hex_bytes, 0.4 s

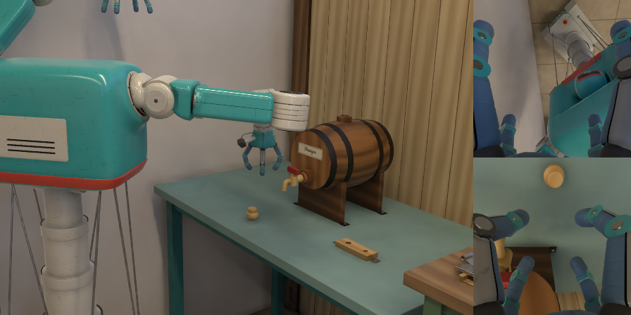R 83 527 1742, 1 98 18, 5 -18 98, 62, tips 0 -38 123, 38 0 123, 0 38 123, -37 0 123. L -327 64 1825, 0 100 0, 97 0 -22, 126, tips 0 73 123, 73 0 123, 0 -73 123, -73 0 123. Base. Camera 705, 0 28 96, 100 -1 0

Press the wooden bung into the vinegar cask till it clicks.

93F7C5B8F99880A758825800800800800800800800800800800800800800800800800800800000800800800800800800800800800800800800800800800
